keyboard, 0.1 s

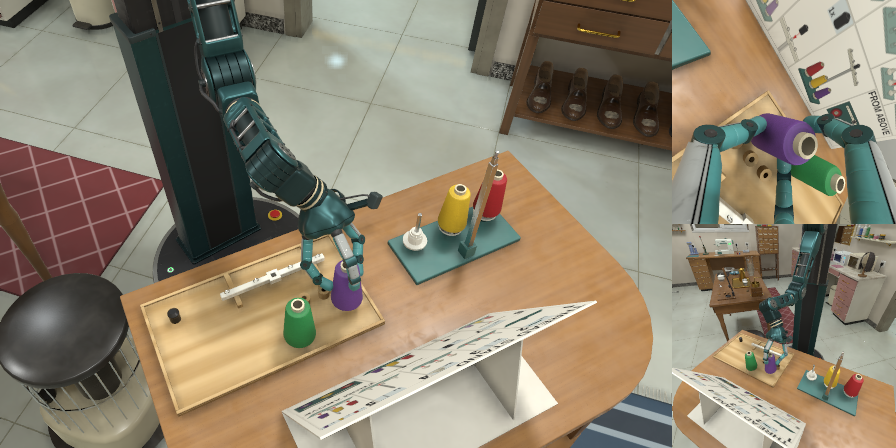R 29 850 575, 33 77 -55, -61 -27 -75, 49, tips 0 -32 152, 29 17 152, -29 16 152. Camera 950, 1 77 63, 100 -1 0

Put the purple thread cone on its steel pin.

> d8 r19 w5 q1 x15
